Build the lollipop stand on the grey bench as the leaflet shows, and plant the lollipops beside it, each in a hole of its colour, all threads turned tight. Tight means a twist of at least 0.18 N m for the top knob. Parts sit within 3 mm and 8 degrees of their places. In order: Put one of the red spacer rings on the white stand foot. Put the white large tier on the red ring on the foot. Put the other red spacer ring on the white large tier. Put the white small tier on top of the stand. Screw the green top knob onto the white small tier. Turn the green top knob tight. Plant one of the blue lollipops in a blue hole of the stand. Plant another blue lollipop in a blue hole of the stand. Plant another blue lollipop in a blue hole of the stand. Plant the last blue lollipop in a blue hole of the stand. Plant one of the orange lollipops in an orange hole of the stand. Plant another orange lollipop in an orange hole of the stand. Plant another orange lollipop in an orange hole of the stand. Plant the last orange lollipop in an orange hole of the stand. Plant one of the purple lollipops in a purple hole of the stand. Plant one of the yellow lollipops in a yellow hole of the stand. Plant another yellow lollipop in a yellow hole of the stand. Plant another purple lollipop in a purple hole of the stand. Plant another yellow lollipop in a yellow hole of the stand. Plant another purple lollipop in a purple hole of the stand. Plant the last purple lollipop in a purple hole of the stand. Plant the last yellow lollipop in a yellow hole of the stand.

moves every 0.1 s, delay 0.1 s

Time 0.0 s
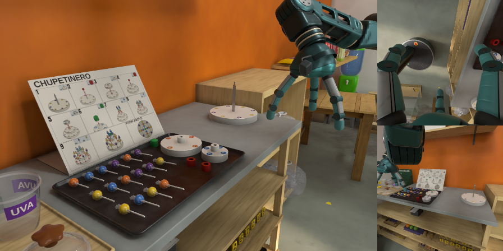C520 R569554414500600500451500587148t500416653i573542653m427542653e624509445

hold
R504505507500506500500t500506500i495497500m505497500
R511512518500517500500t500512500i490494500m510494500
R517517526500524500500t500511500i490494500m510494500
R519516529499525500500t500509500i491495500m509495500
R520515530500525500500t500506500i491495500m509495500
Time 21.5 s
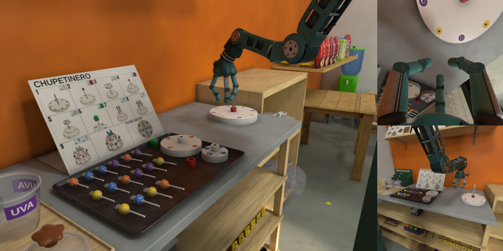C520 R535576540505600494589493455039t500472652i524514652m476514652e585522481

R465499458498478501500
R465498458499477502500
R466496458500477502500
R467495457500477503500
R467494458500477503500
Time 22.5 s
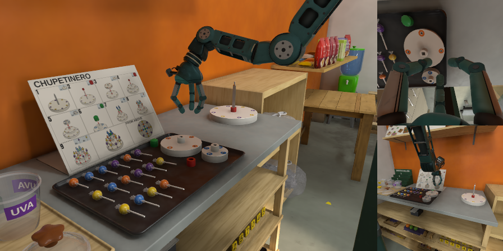C520 R499573493503600499591498541039t500472652i524514652m476514652e570520469

R489514484500487502500
R497513494500494501500
R499508500
R501504501
R500501501
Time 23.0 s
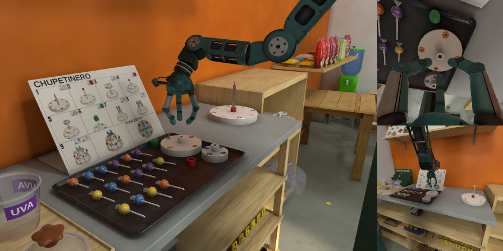C520 R492580484500600501579499561039t500472652i524514652m476514652e566518467

R500501500
hold
hold
hold
R500511500
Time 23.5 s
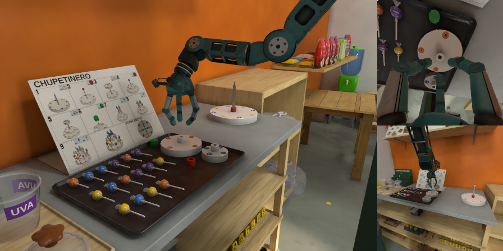C520 R492580484500600500579500561039t500472652i524514652m476514652e566518467

R500522500
R500525499
R500523500
R500521500
R500518500
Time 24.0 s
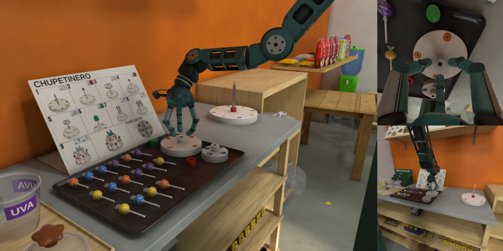C520 R492591484500600500579499561039t500472652i524514652m476514652e564517468

R500513500
R500508500
R500504500
hold
hold
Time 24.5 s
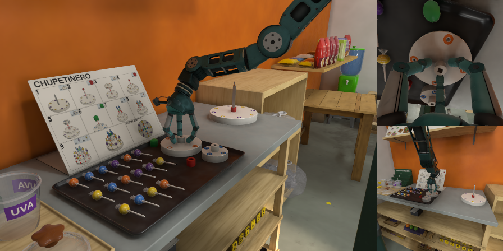C520 R492596484500600500580500561039t500472652i524514652m476514652e562515469

Rt500502500i498499500m502499500
Rt500508500i493496500m507496500
Rt500511500i490494500m510494500
Rt500511500i490495500m510494500
Rt500503499i495497498m505497498
Rt500507496i488493493m511494493
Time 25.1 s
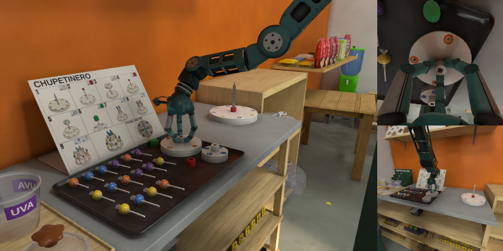C520 R492596484500600500580500561023t500481653i517510654m482510654e562515469

Rt500512492i482489488m518490488
Rt500513493
hold
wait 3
R500498500
hold
